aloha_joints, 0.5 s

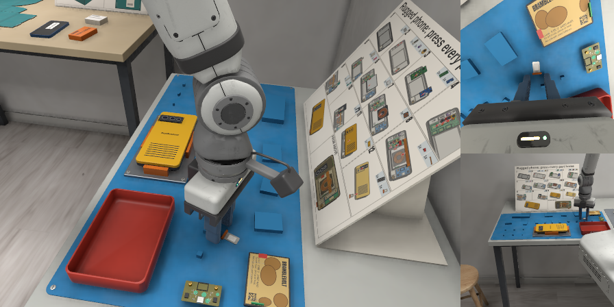R joints 2 46 110 0 24 37, 559 -16 16, -1 0 -100, -63 -78 1, 26. Torso joints 545. Camera 502 -311 407, 17 75 -64, 98 -18 5
[0.030, 0.809, 1.913, -0.006, 0.426, 0.650, 0.24, 0.545]

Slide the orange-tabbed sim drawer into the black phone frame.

[0.030, 0.817, 1.910, -0.006, 0.421, 0.651, 0.18, 0.545]
